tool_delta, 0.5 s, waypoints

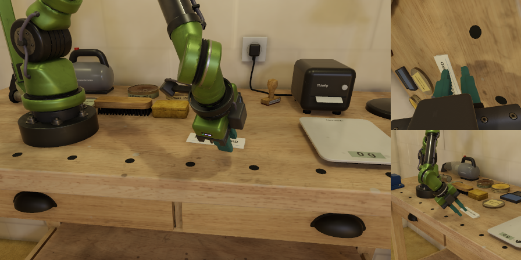R 60 237 492, 26 79 56, -33 61 -72, 19. Camera 275, 0 40 92, 100 1 0

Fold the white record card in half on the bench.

R477447417459499500540
